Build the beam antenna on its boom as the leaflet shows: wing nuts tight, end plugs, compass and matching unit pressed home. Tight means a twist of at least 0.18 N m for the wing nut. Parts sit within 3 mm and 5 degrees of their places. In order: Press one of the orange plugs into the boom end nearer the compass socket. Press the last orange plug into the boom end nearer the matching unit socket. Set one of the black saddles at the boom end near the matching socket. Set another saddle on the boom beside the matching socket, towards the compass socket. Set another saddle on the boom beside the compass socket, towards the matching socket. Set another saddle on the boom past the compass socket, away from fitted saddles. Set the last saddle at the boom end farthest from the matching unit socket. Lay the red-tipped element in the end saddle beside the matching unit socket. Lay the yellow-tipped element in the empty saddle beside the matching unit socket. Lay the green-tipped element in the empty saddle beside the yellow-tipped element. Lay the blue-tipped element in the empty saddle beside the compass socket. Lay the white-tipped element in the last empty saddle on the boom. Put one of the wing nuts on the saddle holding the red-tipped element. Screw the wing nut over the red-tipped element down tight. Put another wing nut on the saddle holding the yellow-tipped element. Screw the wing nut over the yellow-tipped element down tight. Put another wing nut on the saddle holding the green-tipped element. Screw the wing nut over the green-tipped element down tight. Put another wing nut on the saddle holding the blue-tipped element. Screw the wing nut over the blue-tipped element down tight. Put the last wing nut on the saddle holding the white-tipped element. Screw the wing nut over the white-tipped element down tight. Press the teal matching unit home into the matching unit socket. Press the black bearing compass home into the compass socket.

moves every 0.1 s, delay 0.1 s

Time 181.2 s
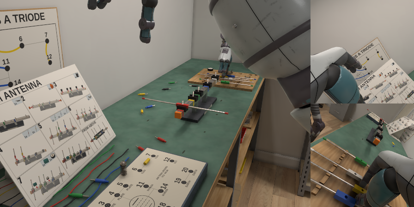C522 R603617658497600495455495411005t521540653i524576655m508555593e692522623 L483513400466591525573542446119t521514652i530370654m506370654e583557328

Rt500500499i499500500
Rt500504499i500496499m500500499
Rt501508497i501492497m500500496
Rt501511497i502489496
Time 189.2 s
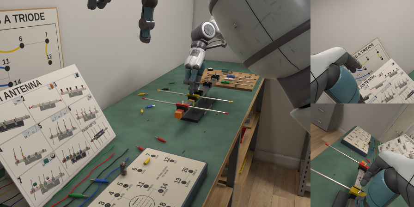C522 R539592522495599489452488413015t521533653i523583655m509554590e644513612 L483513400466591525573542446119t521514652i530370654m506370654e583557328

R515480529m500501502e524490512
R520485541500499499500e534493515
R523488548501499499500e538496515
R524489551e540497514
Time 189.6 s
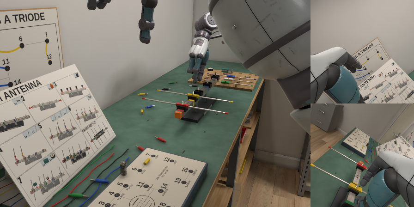C522 R545583533495599490453488413015t521533653i523583655m509554593e654509617 L483513400466591525573542446119t521514652i530370654m506370654e583557328

R525490551e540497512
R525491551e539496510
R525493551501499499500e537497508
R525497551e535499507
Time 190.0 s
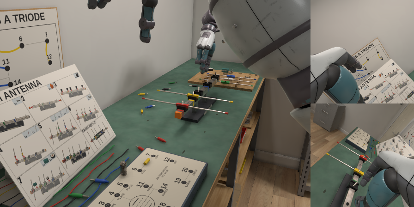C522 R555579554495599490453489412015t521533653i523583655m509554593e671508622 L483513400466591525573542446119t521514652i530370654m506370654e583557328

R525499551e532499505
R525501552501500499500e531500504
R524499552e529499503
R525502551501499499500e526500502
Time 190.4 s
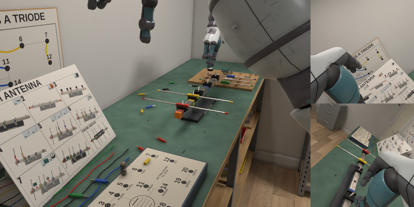C522 R565577575495599491454490412015t521533653i523583655m509554593e686507624 L483513400466591525573542446119t521514652i530370654m506370654e583557328

R525503551501499499500e524499501
R523509549502500499500
R523518547
R522527544
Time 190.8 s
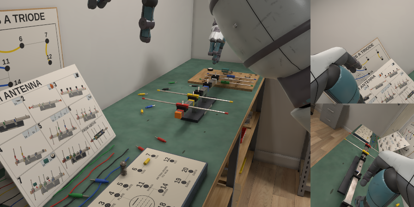C522 R576579597495600492454491412015t521533653i523583655m509554593e697508625 L484513400466591525573542446119t521514652i530370654m506370654e583557328

R521530544501499499500e508506500
R520533542e504506500
R519533542502499499500e504507499
R519532541e502508499
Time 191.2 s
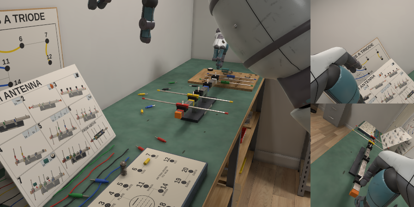C522 R585591615496600493455492411015t521533653i523583655m509554593e701511625 L484513400466591525573542446119t521514652i530370654m506370654e583557328

R519530539
R516525532
R511517522
R505509511
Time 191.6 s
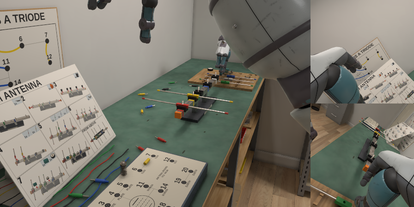C522 R592604631497600494455493411015t521533653i523583655m509554593e701515624 L484513401466591525573542446119t521514652i530370654m506370654e583557328

R502503503502500500500
R500500500
hold
hold
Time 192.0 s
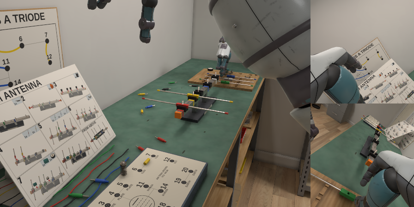C522 R594606634497600496455495411015t521533653i523583655m509554593e702515624 L483513400466591525573542446119t521514652i530370654m506370654e583557328

R503503499
R506507498
R510513497
R512517497
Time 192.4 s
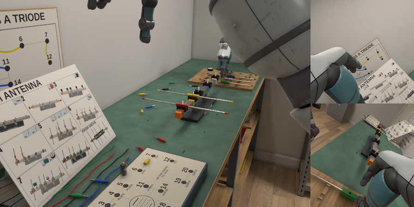C522 R595607633497600496455495411015t521533653i523583655m509554593e703516624 L483513401466591525573542446119t521514652i530370654m506370654e583557328

R509519498
R504519499
R500515499e494503500
R500510499
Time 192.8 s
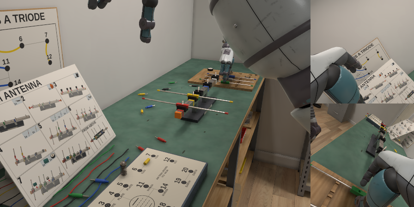C522 R599615632497600496455495411015t521533653i523583655m509554593e704518624 L484513400466591525573542446119t521514652i530370654m506370654e583557328

R500504500500500500500
R501503500
hold
hold
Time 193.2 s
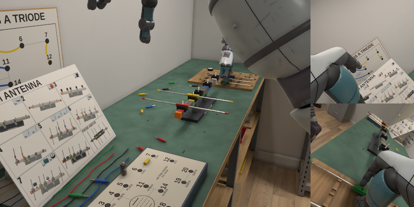C522 R599617632497600495455495411015t521533653i523583655m509554593e703518624 L483513400466591525573542446119t521514652i530370654m506370654e583557328

hold
Rt500503500i500496500
hold
Ri500495500
Rt500503500i501495500
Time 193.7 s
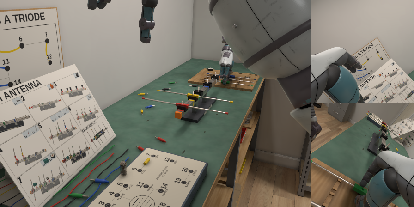C522 R599617632497600496455495411011t521536653i523579655m509554593e703518624 L483513400466591525573542446119t521514652i530370654m506370654e583557328

Ri501495500
Rt500503500i501495500
Rt500503500i500495500
Rt500503500i500498500
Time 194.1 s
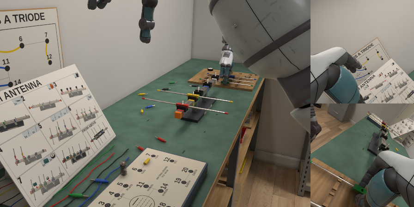C522 R599617632497600496455495411006t522538653i524574655m509554593e703518624 L483513400466591525573542446119t521514652i530370654m506370654e583557328

Rt500503501i500501500
R500500500t500503501
Rt500504500
Rt500506500
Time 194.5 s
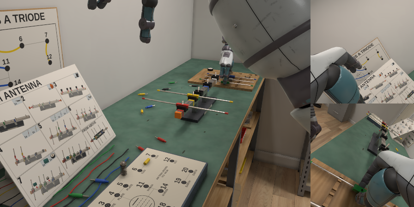C522 R599617632497600496455495411003t522541654i524575655m509554593e703518624 L484513400466591525573542446119t521514652i530370654m506370654e583557328

Rt500507500
Rt500504499i501495499m500500499
Rt500507497i501490497m500500496
Rt501511495i502486495
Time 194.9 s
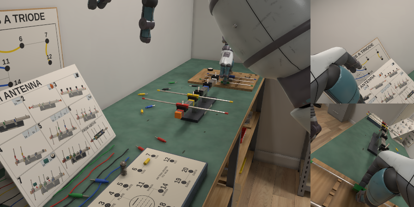C522 R599617632497600496455495411000t522544654i524575655m509555592e703518624 L484513400466591525573542446119t521514652i530370654m506370654e583557328

R500498500i502487496m500500496
R500493500t501512496m500500496
R500485499m500500496
R499478497m500500496
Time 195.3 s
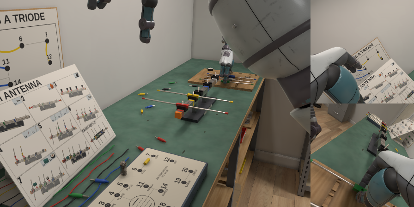C522 R599616632497600495455495411000t522544653i524573655m509555587e703518624 L483513400466591525573542446119t521514652i530370654m506370654e583557328

R494472490
R489470481499500500500m500500496
R484468471e501489501
R481467466499500500500t502512497m500500496e499488501
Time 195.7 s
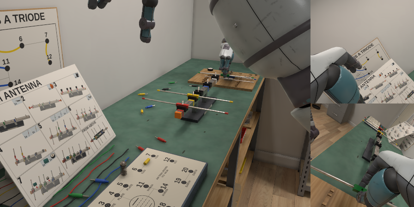C522 R596604627497600495455494411000t521544653i524573655m509555582e706515624 L484513400466591525573542446119t521514652i530370654m506370654e583557328

R479466463498500501500e497490501
R479467462m500501498e495492501
R480467462e493493501
R479467462498500501500e491493501
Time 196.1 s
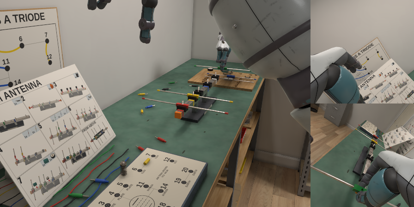C522 R587590611496600494455493411000t521544653i524573655m509555579e705510625 L483513400466591525573542446119t521514652i530370654m506370654e583557328

R478471461e488494501
R478476459e484495501
R477485457498500500500e481498500
R475493455498500501500e477500500
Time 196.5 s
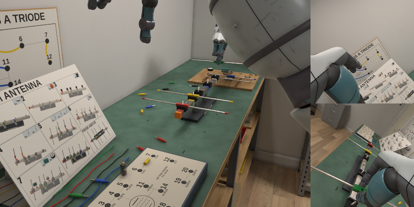C522 R578579595496600492455491411000t521544653i524573655m509556579e700508625 L484513400466591525573542446119t521514652i530370654m506370654e583557328

R474499453498500501500e473502499
R474502452e470503498
R473502453499500501500e470503497
R475507452498500501500e468506496
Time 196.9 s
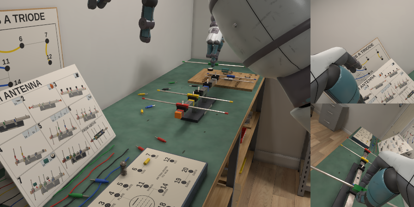C522 R565578572495599490455489411000t521544653i524573655m509556579e685508624 L483513400466591525573542446119t521514652i530370654m506370654e583557328

R475511453e469506496
R475512454e466506494
R474512454499500502500e465506492
R475512454498500502500t503512496e464506491
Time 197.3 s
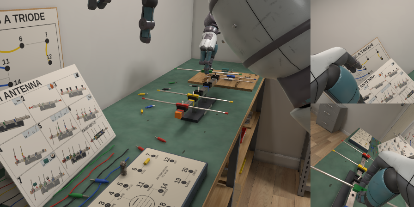C522 R556582555495599489455488412000t521544653i524573655m509556579e674510623 L483513400466591525573542446119t521514652i530370654m506370654e583557328

R478514458
R482516466
R487513478
R494511489
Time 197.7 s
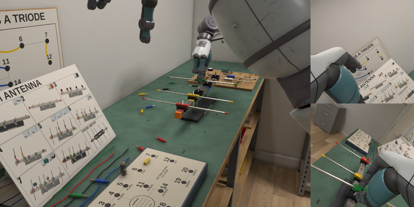C522 R547588539494599488455486412000t521544653i524573655m509556579e660513619 L483513400466591525573542446119t521514652i530370654m506370654e583557328

R499506497
hold
hold
hold
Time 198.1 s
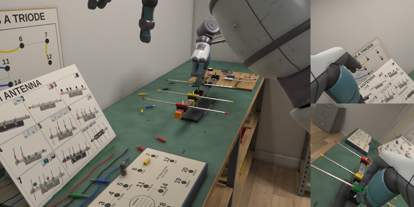C522 R547590537494599487455486412000t521544653i524573655m509556579e658515618 L484513401466591525573542446119t521514652i530370654m506370654e583557328

hold
R499501500501503499500
R499502499503506498500
R500503499503506499500
R500504499e499493500
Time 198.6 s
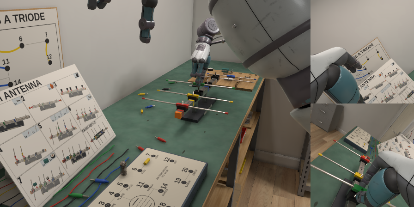C522 R546590537495599489451488413000t521544653i524573655m509556579e657513618 L483513401466591525573542446119t521514652i530370654m506370654e583557328

R500506501e499498499
R499505501
R500506501
R501507500
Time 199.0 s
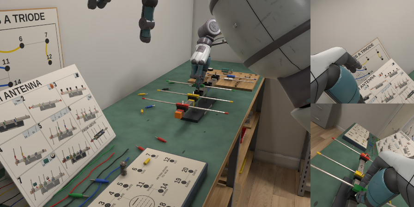C522 R546592537494599491449489415000t521544653i524573655m509556579e657512617 L484513400466591525573542446119t521514652i530370654m506370654e583557328

R500505500t503511497
R500505499
R500505499
R500506500
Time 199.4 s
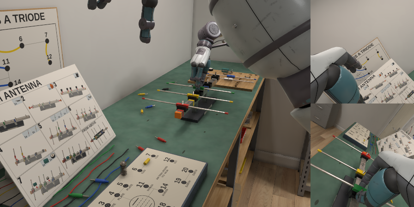C522 R546595537494599491449489415000t522544653i524573655m509556579e657514617 L483513400466591525573542446119t521514652i530370654m506370654e583557328

hold
R500500500
hold
hold
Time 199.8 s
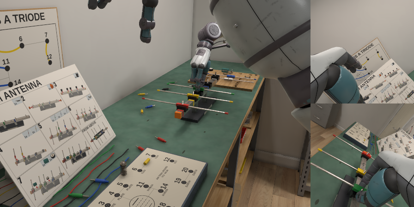C522 R547595537494599491449489415000t522544653i524573655m509556579e657514617 L484513400466591525573542446119t521514652i530370654m506370654e583557328

hold
hold
hold
Rt502506498i501493498
Rt500501500i500499500
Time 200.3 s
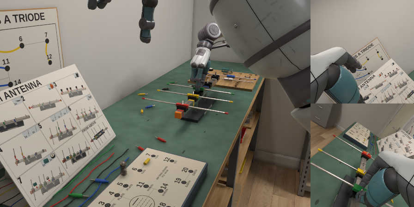C522 R546595537494599491449489415000t522544653i524573655m509556579e657514617 L484513400466591525573542446119t521514652i530370654m506370654e583557328

Rt500499500i500501500
hold
Rt500499500i500500499
Rt500498500i500501500
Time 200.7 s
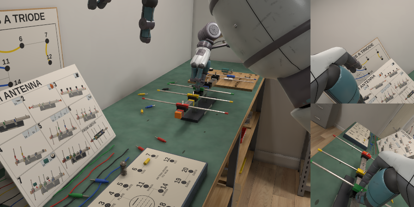C522 R546595537494599491449489415002t522543653i524575655m509556579e657514617 L484513400466591525573542446119t521514652i530370654m506370654e583557328

Rt500495500i499504500
Rt500489500i499509500m500498504
Rt500488500i499507500m500497506
Rt500493500i499504500m500500507
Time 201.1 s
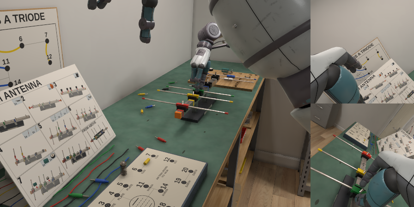C522 R546596537494599491449489415012t522536653i523581655m509554581e657514617 L483513400466591525573542446119t521514652i530370654m506370654e583557328

Rt500499500m500500508
Rt500502500m500500504
R500497500m500500503
R500493500m500500503
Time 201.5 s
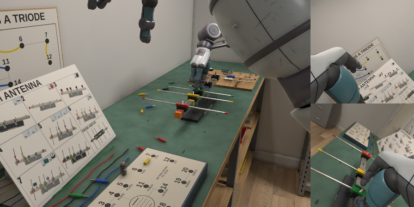C522 R546595537494599491449489415015t522533653i523583655m509554589e657514617 L483513400466591525573542446119t521514652i530370654m506370654e583557328

R501486502
R503479505m500500503
R507477513m499501502
R513482526e522489508
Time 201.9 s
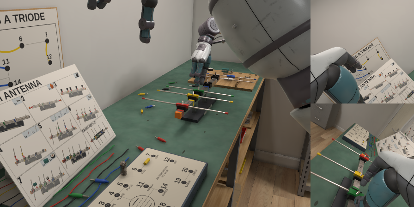C522 R547589539494599491449489415015t522533653i523583655m509554592e658512618 L483513400466591525573542446119t521514652i530370654m506370654e583557328

R519489538501499499500
R523492547
R526496551500499499500
R526497552500499499500e536500507
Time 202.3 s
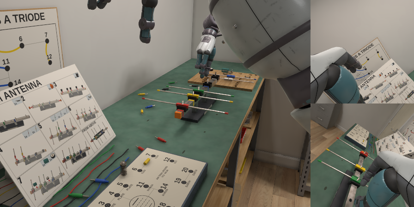C522 R555584555494599492450490414015t522533653i523583655m508554593e670509622 L483513400466591525573542446119t521514652i530370654m506370654e583557328

R525497552e534496506
R525497552501499499500e531497504
R526499552e531498503
R525499552501499499500e528498502
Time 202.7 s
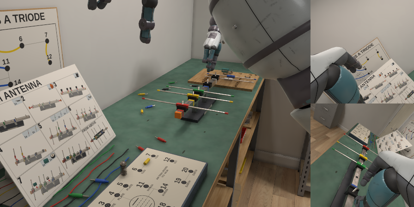C522 R566583577495600492451490413015t522533653i523583655m508554593e685509624 L483513400466591525573542446119t521514652i530370654m506370654e583557328

R526501552e525499502
R525501552501499499500e523499501
R525500552501499499500e521498500
R525499552501499499500e519498499
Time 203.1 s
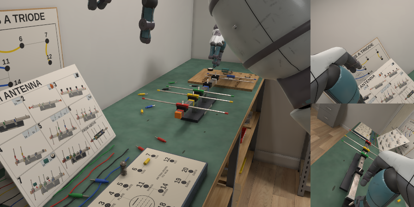C522 R578583601495600493452491413015t522533653i523583655m508554593e699508625 L483512400466591525573542446119t521514652i530370654m506370654e583557328

R526501552501499499500e515499500
R526502552501499499500e513499500
R525505551501499499500e509500500
R523507550501499499500e506501499
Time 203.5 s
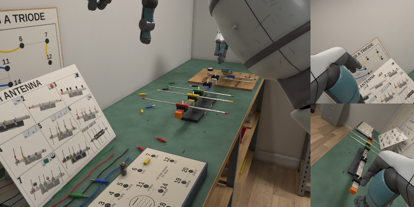C522 R588583620495600493453492412015t522533653i523583655m508554593e705508625 L484513400466591525573542446119t521514652i530370654m506370654e583557328

R524516548e503504499
R523524546501499499500e498506500
R522528545e495508500
R521530545502499499500e491509500
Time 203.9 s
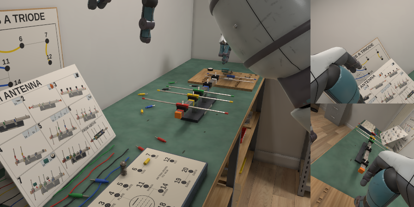C522 R598590640496600493454492411015t522533653i523583655m508554593e706509625 L484513400466591525573542446119t521514652i530370654m506370654e583557328

R521528545
R521529543
R519526537501499499500
R513519528
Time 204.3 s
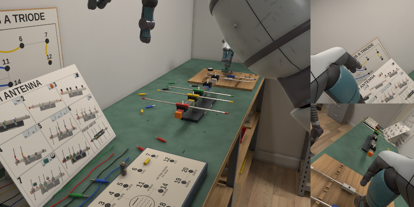C522 R607602658496600494455493411015t522533653i523583655m508554593e702514624 L484513400466591525573542446119t521514652i530370654m506370654e583557328

R507511516
R503504507
R500501501
hold
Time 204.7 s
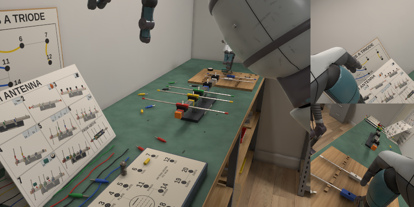C522 R610606664497600495456494411015t522533653i523583655m508554593e698517624 L483513401466591525573542446119t521514652i530370654m506370654e583557328

hold
hold
R504504500
R508508499
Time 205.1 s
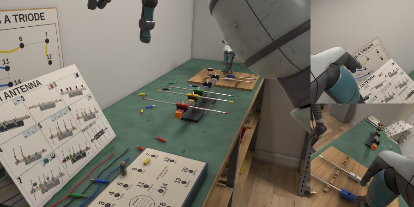C522 R610606664497600495456494411015t522533653i523583655m508554593e698517624 L483513400466591525573542446119t521514652i530370654m506370654e583557328

R511514498e506500500
R511518497
R507519498
R503518499
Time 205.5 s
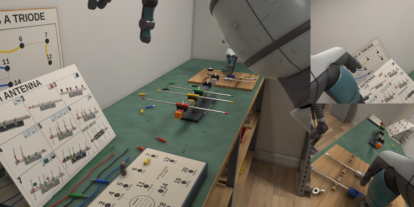C522 R614613663497600495455494411015t522533653i523583655m508554593e700519624 L484513400466591525573542446119t521514652i530370654m506370654e583557328

R500513500
R500509500
R500504500
hold
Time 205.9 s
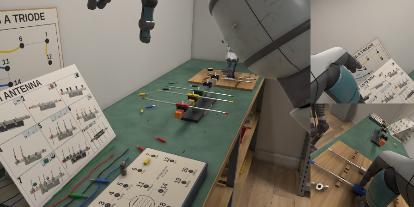C522 R614617663497600495456494411015t522533653i523583655m508554593e699520624 L483513400466591525573542446119t521514652i530370654m506370654e583557328

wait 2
Rt499501500i500497500
Rt500504500i501494500
Ri501494500
Rt500504500i501494500
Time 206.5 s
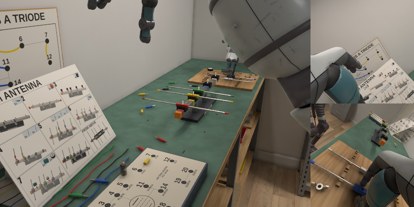C522 R614617663497600495456494411013t521534653i523581655m508554593e699520624 L483513400466591525573542446119t521514652i530370654m506370654e583557328

Rt500504500i501494500
Ri500494500
Rt500504500i500499499
Rt500504500i500500499
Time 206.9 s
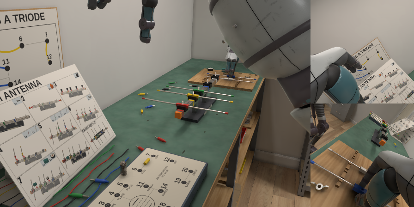C522 R614617663497600495456494411005t522539653i524575656m508554593e699520624 L483513400466591525573542446119t521514652i530370654m506370654e583557328

Rt499504500
Rt500504500
Rt500504500
Rt500501500i500498500
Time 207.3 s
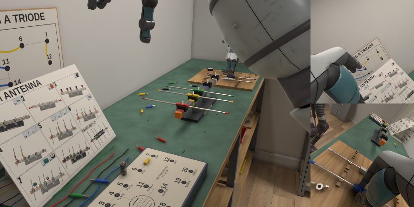C522 R614617663497600495456494411002t522543653i524576655m508554593e699520624 L483513400466591525573542446119t521514652i530370654m506370654e583557328

Rt500505498i501494498m501500498
Rt501509497i502489497m501499496
Rt501511496i502488496
R500496500m500500496
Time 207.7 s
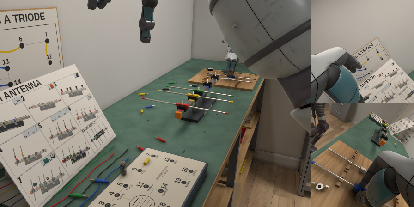C522 R614617663497600495456494411000t522544653i524575655m509554591e699521624 L483513400466591525573542446119t521514652i530370654m506370654e583557328

R500491500m500500496
R499482498m500500496
R498476494m500500496
R492471484
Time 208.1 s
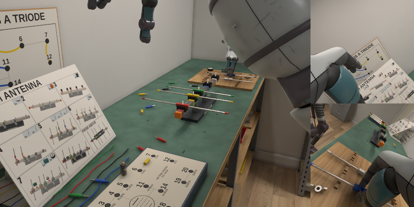C522 R614614663497600495455494411000t521545653i524574654m509554586e701519624 L483513401466591525573542446119t521514652i530370654m506370654e583557328

R485469473i501490497m500500496e514484501
R480468465499500500500e512484501
R477468460m500500496e510487500
R476469458498500501500e508490500
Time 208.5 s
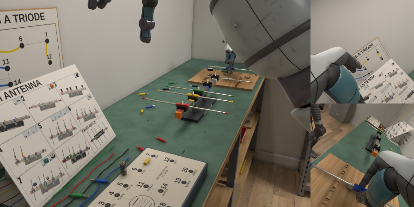C522 R609601653497600495455495411000t521545653i524574654m509554582e706513624 L484513400466591525573542446119t521514652i530370654m506370654e583557328

R476469457e506491500
R477472457497500501500m500502499e503493500
R476473457e498494501
R475481455e494497501
